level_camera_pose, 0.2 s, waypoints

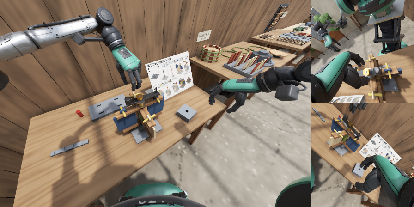R 260 301 274, -1 100 0, -69 0 73, 50, tips 15 14 124, 24 79 125, 6 79 125, -10 40 66, -22 39 59. L -104 262 357, 0 100 0, -77 0 64, 42, tips 15 -18 124, 24 -75 125, 6 -75 125, -10 -40 64, -21 -40 56. Base. Head -3 41. Camera 592, 0 73 69, 100 0 0
R565575319499600500431500573050t500500500i500500500m500500500r500500500l500500500 L474565339500600500423500564042t500500500i500500500m500500500r500500500l500500500 B500500500 E500500

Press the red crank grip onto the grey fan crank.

L461560340500600500414500551043t500499500r500500501l500500502
